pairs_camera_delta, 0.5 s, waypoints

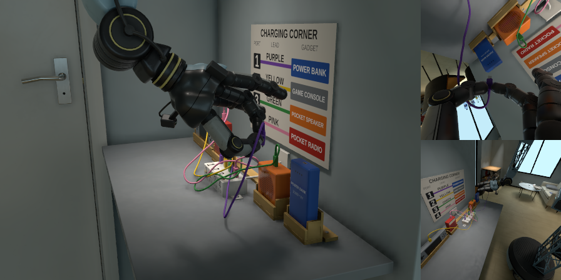R 86 -8 729, 80 52 30, 21 -71 68, 5, tips 0 -18 159, 30 94 177, 0 11 161, -30 94 177. Camera 393, -2 -96 -27

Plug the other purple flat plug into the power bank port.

position x=+13 y=-8 z=+8 rotation rx=-16.3 ry=-13.6 rz=-7.9 grip=-5 thumb thumb_x=+0 thumb_y=+20 thumb_z=-13 index index_x=+0 index_y=-1 index_z=+0 middle middle_x=+0 middle_y=-30 middle_z=-23 ring ring_x=+0 ring_y=+1 ring_z=-1
